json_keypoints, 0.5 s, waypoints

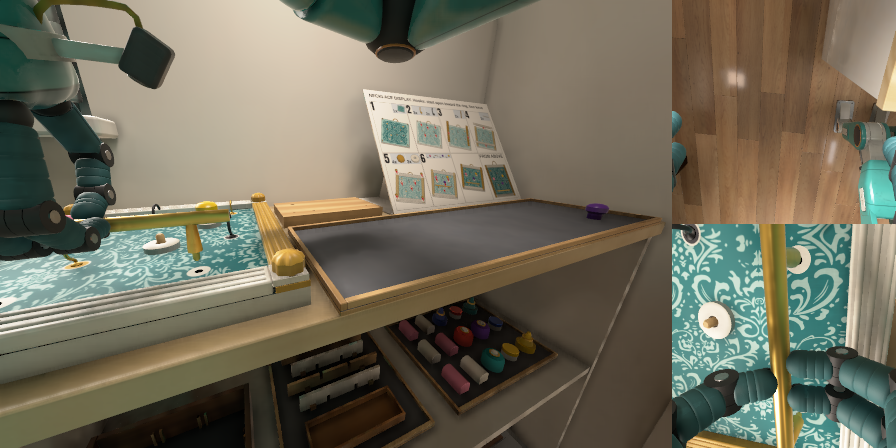R 399 76 865, 28 0 -96, -96 0 -28, 5, tips 0 -13 129, 12 10 130, -12 9 130. L 330 396 954, -2 8 -100, 2 -100 -8, 126, tips 0 75 145, 12 -74 147, -12 -74 147. Base. Head -23 17. Camera 177 -36 921, 88 -37 -30, -39 -92 0
{"right": {"points": [364.9, 75.6, 980.0, 410.7, 75.9, 868.4, 386.8, 76.0, 861.3], "thumb": [0.0, -12.6, 129.3], "index": [11.5, 9.6, 130.3], "middle": [-11.5, 9.3, 130.4]}, "left": {"points": [331.8, 386.8, 1074.1, 331.4, 323.0, 948.9, 328.0, 468.6, 960.0], "thumb": [0.0, 75.3, 145.5], "index": [11.5, -74.1, 146.5], "middle": [-11.5, -74.1, 146.5]}, "base": [0.0, 0.0, 0.000], "head": [-0.399, 0.299]}

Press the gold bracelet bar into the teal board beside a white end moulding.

{"right": {"points": [360.0, 77.5, 958.1, 408.1, 77.2, 847.7, 389.1, 77.2, 841.2], "thumb": [0.0, 4.0, 116.8], "index": [11.5, -5.1, 121.1], "middle": [-11.5, -4.7, 121.1]}, "left": {"points": [331.3, 388.4, 1074.2, 331.4, 323.0, 949.9, 327.9, 468.7, 959.0]}, "base": [0.0, -0.1, 0.000], "head": [-0.396, 0.300]}
